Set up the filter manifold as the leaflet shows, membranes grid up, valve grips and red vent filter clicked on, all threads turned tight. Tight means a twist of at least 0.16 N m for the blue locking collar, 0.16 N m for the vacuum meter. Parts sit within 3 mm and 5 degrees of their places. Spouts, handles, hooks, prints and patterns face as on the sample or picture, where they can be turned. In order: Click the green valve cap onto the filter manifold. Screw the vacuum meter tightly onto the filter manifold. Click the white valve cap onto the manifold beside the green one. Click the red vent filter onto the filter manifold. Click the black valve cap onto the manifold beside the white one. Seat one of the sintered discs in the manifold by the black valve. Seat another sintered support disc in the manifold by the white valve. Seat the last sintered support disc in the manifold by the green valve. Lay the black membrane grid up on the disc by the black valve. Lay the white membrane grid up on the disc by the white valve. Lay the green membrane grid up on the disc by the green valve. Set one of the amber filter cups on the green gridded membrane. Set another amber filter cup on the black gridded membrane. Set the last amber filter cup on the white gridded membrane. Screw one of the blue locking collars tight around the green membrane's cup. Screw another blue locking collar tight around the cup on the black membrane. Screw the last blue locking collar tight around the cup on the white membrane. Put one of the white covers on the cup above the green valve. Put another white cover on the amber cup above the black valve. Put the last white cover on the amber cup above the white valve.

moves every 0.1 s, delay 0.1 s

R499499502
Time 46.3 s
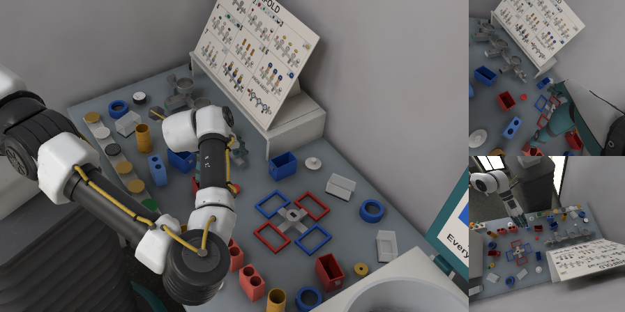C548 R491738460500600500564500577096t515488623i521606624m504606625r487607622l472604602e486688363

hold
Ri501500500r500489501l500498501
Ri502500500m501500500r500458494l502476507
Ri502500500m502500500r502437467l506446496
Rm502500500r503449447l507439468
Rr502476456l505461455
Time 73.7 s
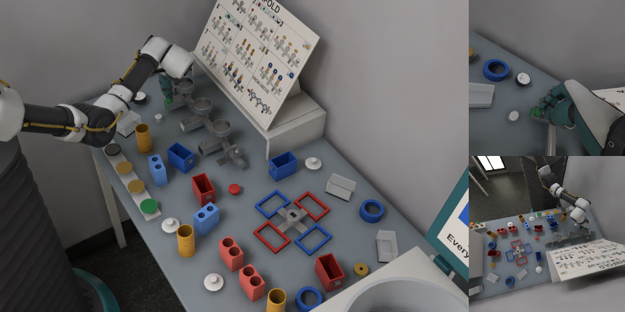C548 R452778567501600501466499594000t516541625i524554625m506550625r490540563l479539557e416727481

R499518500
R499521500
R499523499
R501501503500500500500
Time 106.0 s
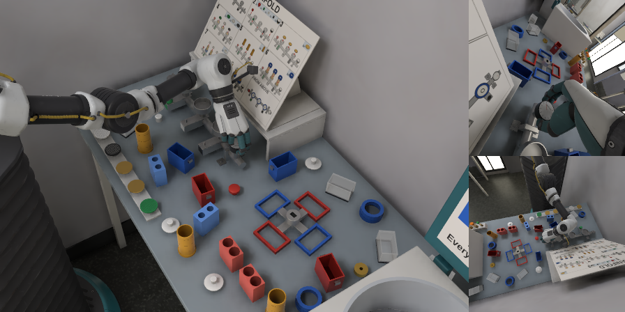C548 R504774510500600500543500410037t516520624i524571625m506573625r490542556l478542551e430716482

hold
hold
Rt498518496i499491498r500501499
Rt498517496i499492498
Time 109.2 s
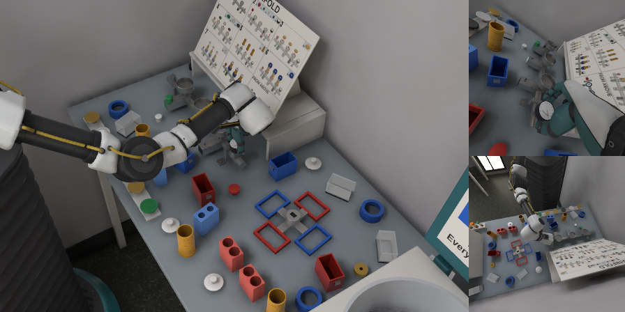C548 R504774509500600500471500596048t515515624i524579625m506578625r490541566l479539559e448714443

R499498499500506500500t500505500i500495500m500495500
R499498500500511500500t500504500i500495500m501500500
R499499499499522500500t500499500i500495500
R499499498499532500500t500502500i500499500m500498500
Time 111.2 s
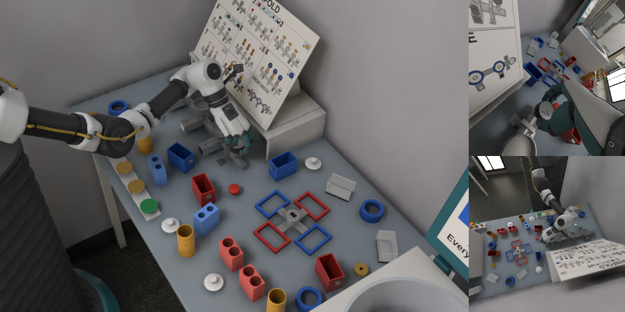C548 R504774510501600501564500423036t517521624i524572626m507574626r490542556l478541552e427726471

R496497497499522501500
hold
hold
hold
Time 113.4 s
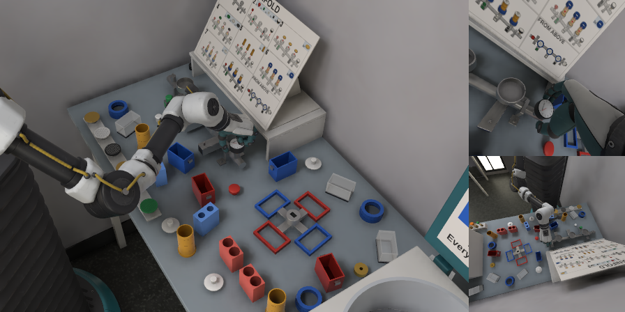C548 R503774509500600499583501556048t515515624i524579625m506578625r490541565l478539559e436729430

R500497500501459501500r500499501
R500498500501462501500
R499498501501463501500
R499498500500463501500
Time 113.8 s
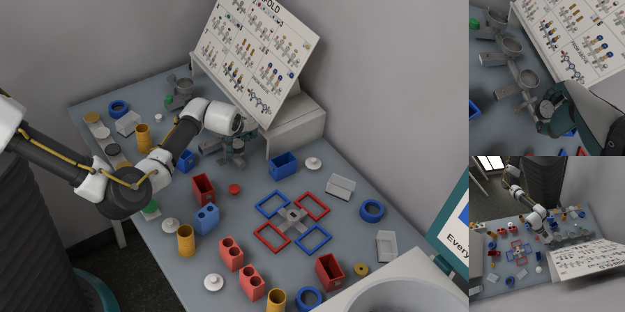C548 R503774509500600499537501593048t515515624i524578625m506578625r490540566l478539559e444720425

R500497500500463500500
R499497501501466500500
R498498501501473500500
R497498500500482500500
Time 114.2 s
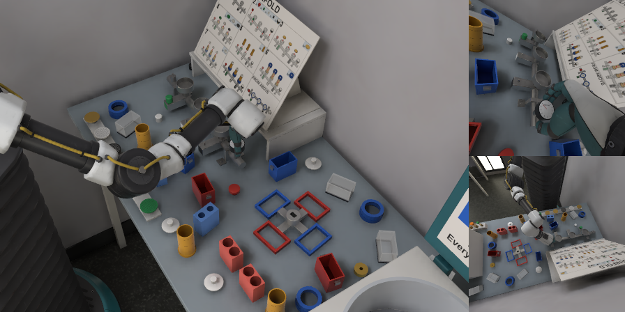C548 R504774509500600500486500599048t515515624i524578625m506578625r490540566l478539559e448716436

hold
hold
R499498499500500500500
hold
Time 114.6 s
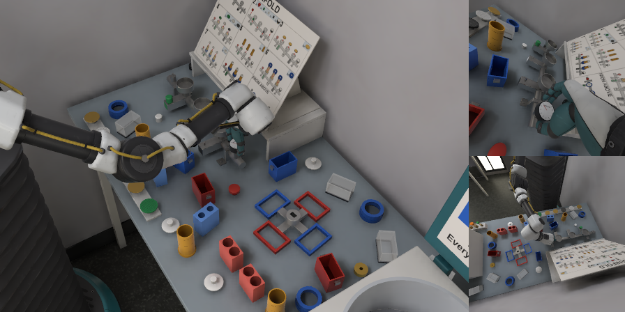C548 R503774509500600500471500596048t515515624i524578625m506578625r490540566l478539559e448715442

hold
hold
R498498499500501500500t500505500i500495500m500495500
R498498499500503500500
R498498499500506500500i500495500m500495500
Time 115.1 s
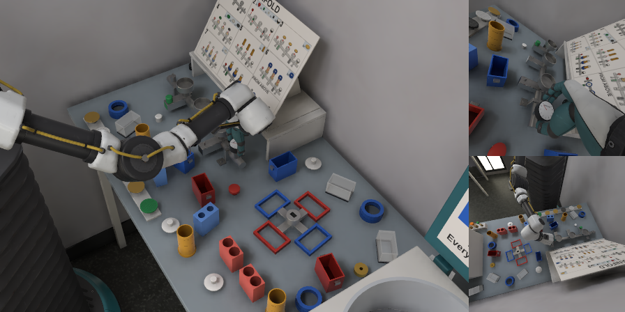C548 R504774509500600500471500596046t515516624i524577625m506577625r490540566l478539559e448714443

R498498499500511499500t500499500i500495500m500499500
R499498499500522499500i500495500
R499498498500532500500t500502500i500499500m500498499
R499499498500537500500t501510499i499496499m500494499r500500498l501500499
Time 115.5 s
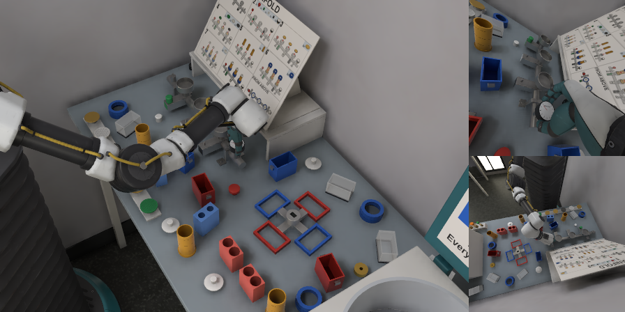C548 R503774510500600500488500599040t515518624i524572626m506575626r490540566l478539559e448716435

R500499498500538499500t501517497i499493498m500491497r500500497l501500497
R500498499500537499500t501517496i498491498m500489497
R500498499500538499500r500500497l501500497
R500498499500541500500m499489497r500500497
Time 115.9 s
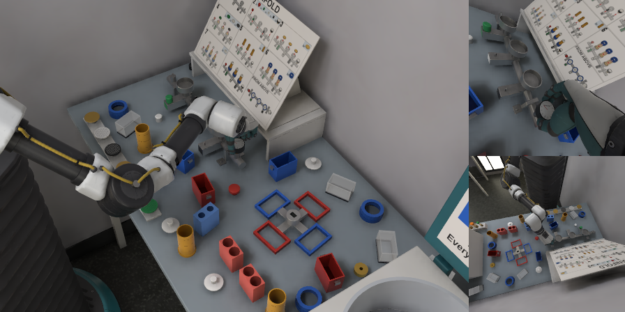C548 R503774510500600500539500592037t516522624i524572625m507575625r490540563l479539557e444720425

R500498499499545500500t500515497l500501498
R500498498499548499500i499490498r500500497l500500498
R500498498499552499500
R499498497499557499500r500501497l500501498
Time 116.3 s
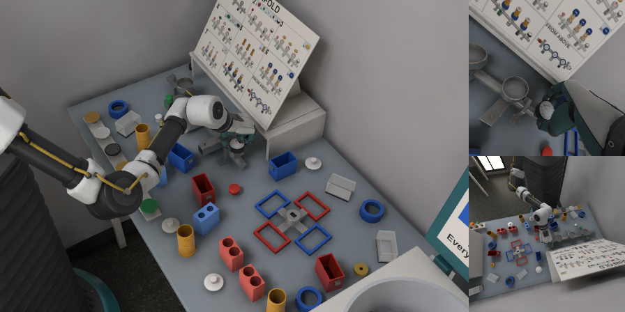C548 R503774510499600500586500552037t516522624i524572625m506575625r490540560l479540554e435730431

R499498497499558500500
R499498497499558500500
R498498497499557500500t497515496i498491498r499501499l500501499
R497498497498554500500
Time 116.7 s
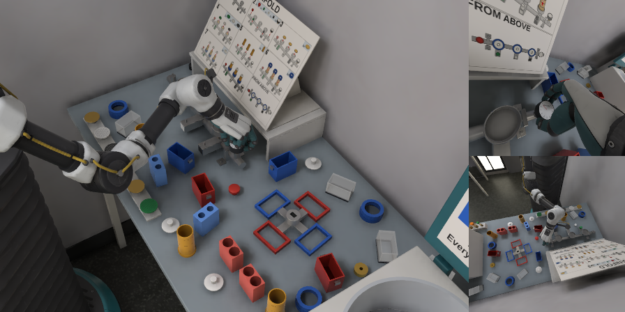C548 R504774510500600501596500473036t517521624i525572625m506574625r491541558l479541552e427734453

R497497497498545500500
R497497497499537501500t497516496m500491497r500501499l500501499
R496497497499532501500
R496497497499521501500
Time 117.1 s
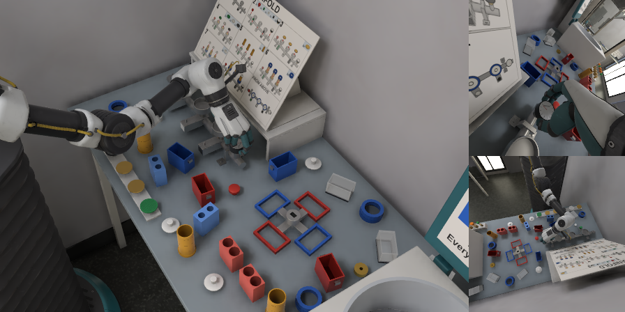C548 R504774510501600501560500420037t516521624i525571625m506573625r490542557l478542551e428723475

R495497497499509501500
hold
hold
R497497498500500500500
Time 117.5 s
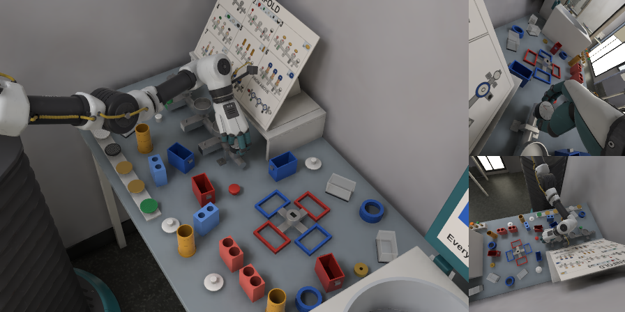C548 R504774510501600500543500410037t516520624i525571625m506573625r490542556l478542551e430716481

hold
hold
hold
R498498499500500500500
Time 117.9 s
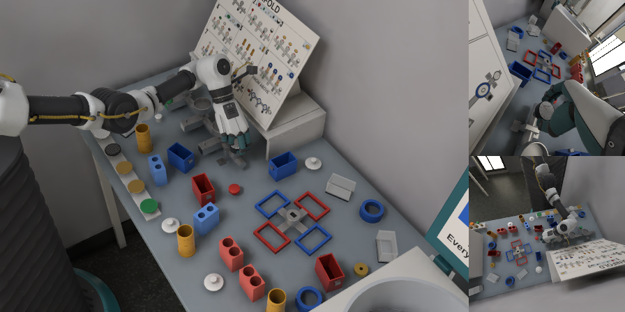C548 R504774510501600500543500410037t516520624i525571625m506573625r490542556l478542551e430716482

hold
hold
hold
hold
R498498499500500500500
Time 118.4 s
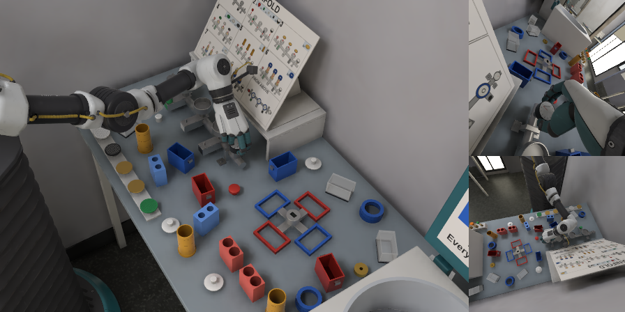C548 R505775510502600500543500410036t515521624i524571625m506573625r490542556l478542551e430715482

hold
hold
hold
R496497498500497501500t499511498i499495499m500494498r500501500
R495497497499492502500t500503500i500499500m500499500r500501500
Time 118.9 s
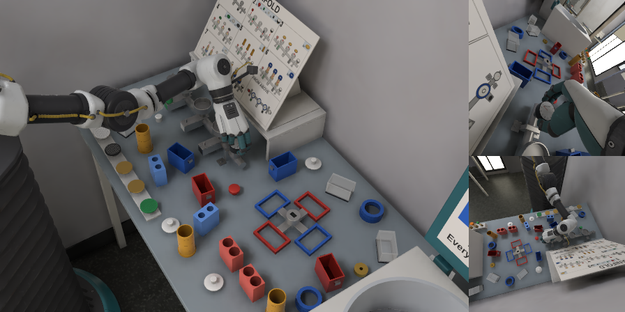C548 R505775510502600500543500410036t515521624i524571625m506573625r490542556l478542551e430715482

R495497497499481501500t500498500i500501500m500501500r500499500
R496497497500471501500t498496500i500503500m500504500r500499500
R496497498500464500500t498496500i500503500m500504500
R498498499500457500500i500502500
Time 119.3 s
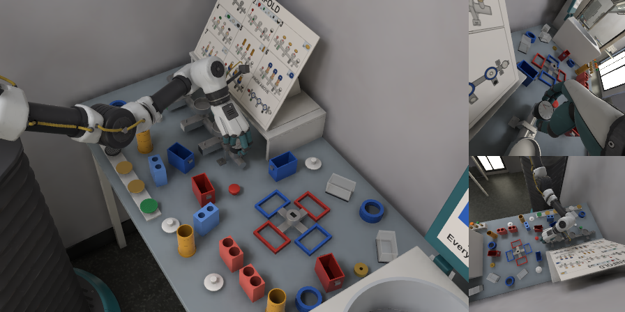C548 R504774509500600500564500423041t516518624i525574625m506575625r490542556l478542551e428724473

R499499499500450500500t500499500
R500499499501445500500
R499498500501444500500i500502500r500500502l500499501
R499498500500444500500i499502500r500500503l500498503
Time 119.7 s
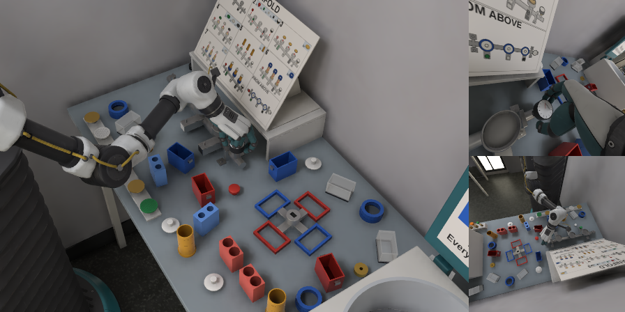C548 R504774509500600500598500481046t515516624i525576625m506578625r490542556l478542551e427734451

R498498500500445500500r500500503l500498503
R498498500501449501500r500500504l500500503
R499497500501451501500r500500504l501500503
R500497500501456501500
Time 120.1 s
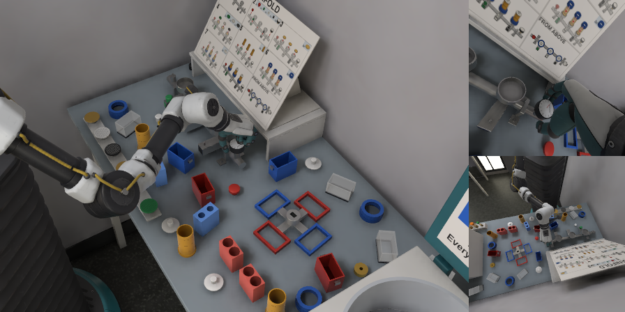C548 R503775509500600499583501556047t515516624i524578625m506578625r490541560l478540554e436729430

R500498500501460501500r500500502l500500502
R500498500501462501500l500500502
R500497500501463500500r500499501
R500497500501463500500r500499501
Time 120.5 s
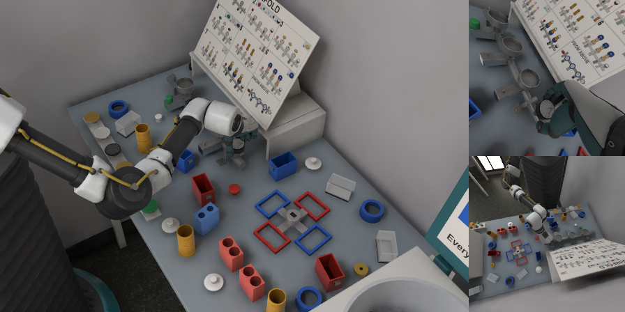C548 R503775509500600499536501593047t515516624i524578625m506578625r490541563l478541557e444720425

R500498500500463500500r500499501l500499501
R499498501500467500500r500500502
R498498501500474500500r500500502
R497498500500482500500t500499500l501500501
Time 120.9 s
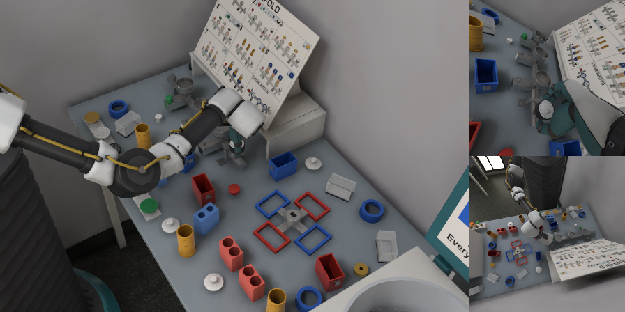C548 R504774509500600499486501599047t515516624i524578625m506578625r490540565l478540558e448716436

Rl501500501
R498498499500498500500
hold
hold
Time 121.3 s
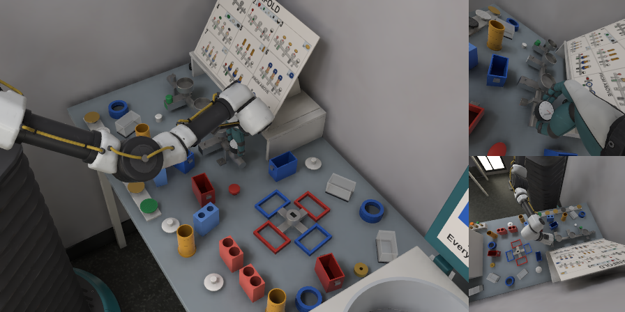C548 R504774509500600500471500596048t515515624i524578625m506578625r490540566l479540559e448715443

R498498499500501500500t500505500i500495500m500495500
R498498499500502500500
R498498499500506500500i500495500m500495500
R499498499500512500500t500504500i500495500m500499500
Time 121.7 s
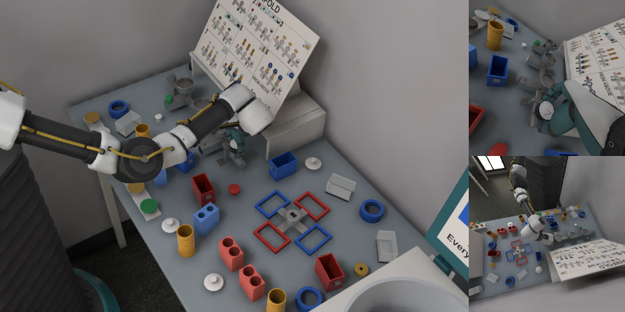C548 R504774509500600500472500596041t515518624i524574625m506575625r490540566l479540559e448715442

R499498499500522499500t500499500i500495500
R499498498500532499500t501503500i500498500m500497499
R499499498500537500500t501510499i499495499m500493498r500500498l500500498
R500499499500537500500t502517497i498492498m500490497r500500497
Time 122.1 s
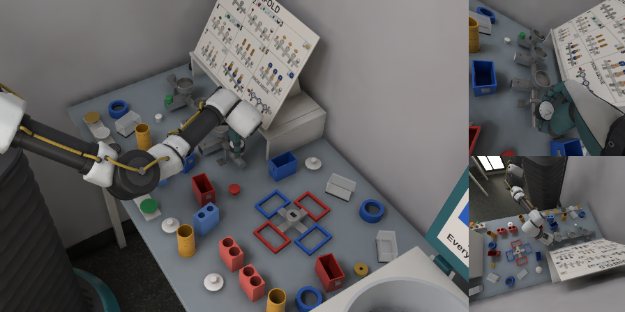C548 R503774509500600500501500600040t514519624i524572626m506575626r490540566l479540559e447717431

R500498499500537499500t501517496i498490497m500489496l501500497
R499498499500538499500t501516496m500489497r500500497
R499498499500541499500r500500497l501500498
R500498499500544500500t500515497l500500498
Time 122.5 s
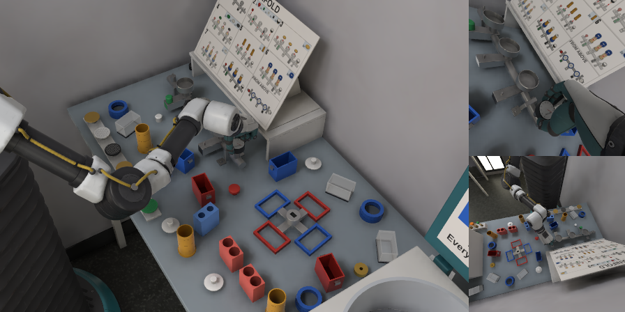C548 R503774510500600500552500586036t515522624i524573625m506575625r490540563l479540557e442722425

R500498498499543500500r500500497l500500498
R499498498499538499500
R499498498499531499500r500500497l500501498
R499498497499527500500
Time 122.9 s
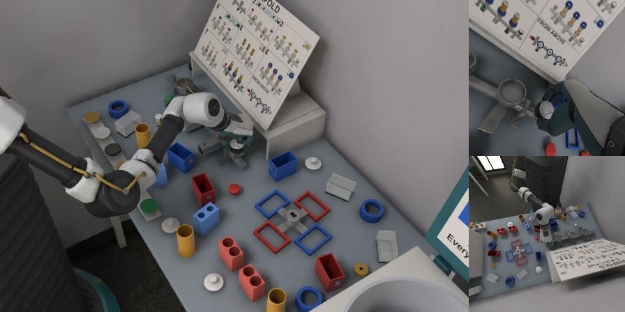C548 R503775510500600501590500543037t516522624i524573625m506575625r491540560l479540554e434731433

R499498497499527500500
R499498497499528500500r499501498l500501498
R499498497499527500500
R498497497499527500500
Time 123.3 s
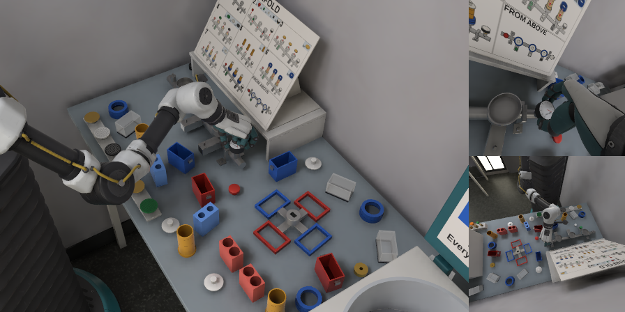C548 R504775510500600501600500506037t515522624i525572625m507575625r490540558l479541552e429734443

R498498497499527500500r500502499
R498498497499528500500
R498498497499525500500t505516496
R497498497499519500500
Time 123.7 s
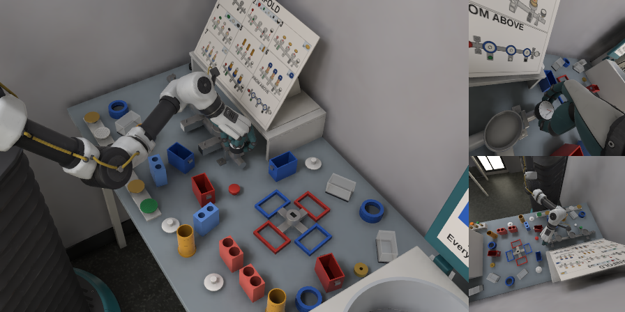C548 R504774510500600501595500468037t511521624i525572625m507574625r490542556l478541551e427734455

R497498498499513501500t508517496m499492497
R498498499499510501500
R498497500499509501500
R498497500500509500500
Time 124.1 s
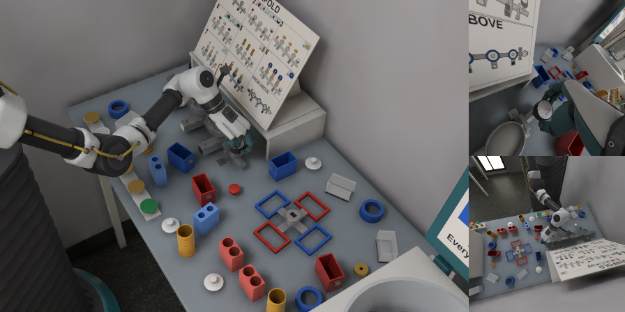C548 R504775509500600500586500449036t510521624i525572625m506572624r490543556l478541551e426731462

R498497500500510500500t510517497m500494499
R498498499500510500500
R498497500500510500500
R499498500500509500500
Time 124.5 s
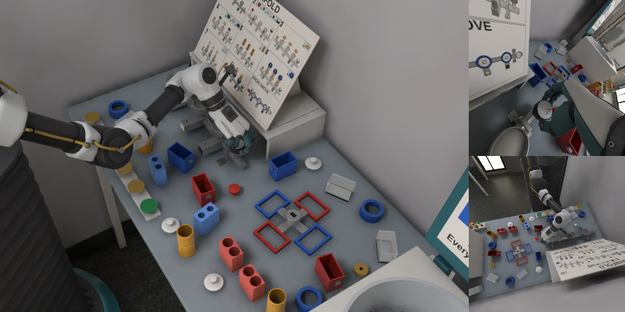C548 R504775509500600500579500439036t510521624i525573625m506572625r490543556l478541551e427729466

R499498501500509500500t511517496i498489498
R499497500500510500500
R499497500500510500500
R499498500500509500500t513517496
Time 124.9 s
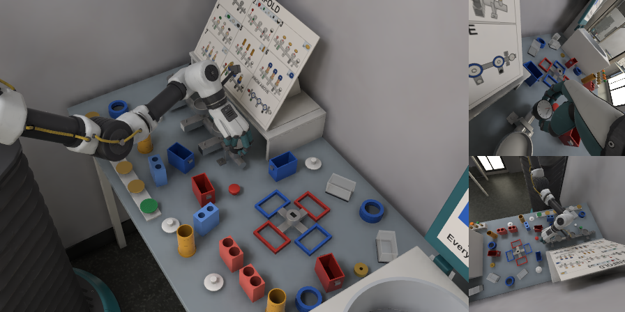C548 R503774509500600500570500429035t511522624i525573625m506572625r490543556l478541551e427727470

R500498501501509500500
R500497501501510500500
R500497500500510500500
R499498500500499500500
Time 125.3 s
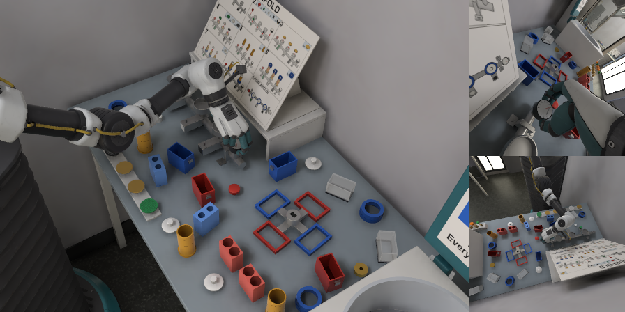C548 R503775509500600500561500421035t510522624i525573625m506571625r490543556l478541551e428723474

Rt514517496i497488498
R500498500
hold
hold
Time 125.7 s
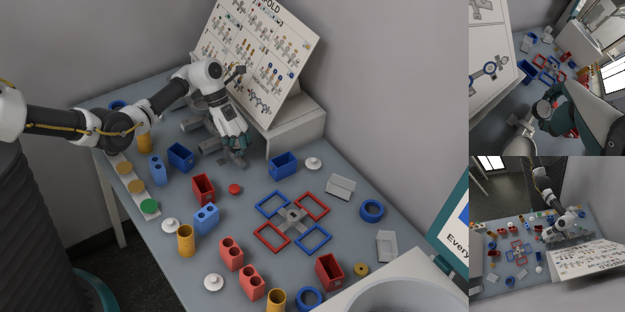C548 R503775509500600499562500422035t512522624i525573625m506570625r490543556l478541551e428724474

R499498500500500500500
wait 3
Rt510515497m500497499
Rt505507499i499495499m500499499
R501498501t500499500i500501500m500501500
